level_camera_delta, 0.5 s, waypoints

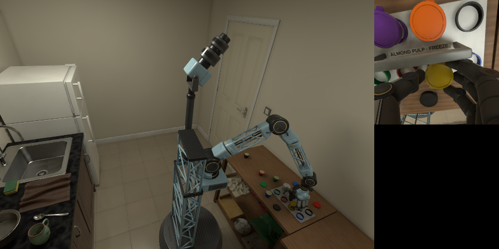R 912 1194 865, 0 100 0, 17 0 -98, 51, tips 0 -33 175, 30 24 177, 0 41 179, -30 26 177. Base. Camera 1261, 4 53 85, 100 -7 0

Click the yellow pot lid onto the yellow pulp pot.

R499505500500500500499t500499500i500501500m500501500r500501500
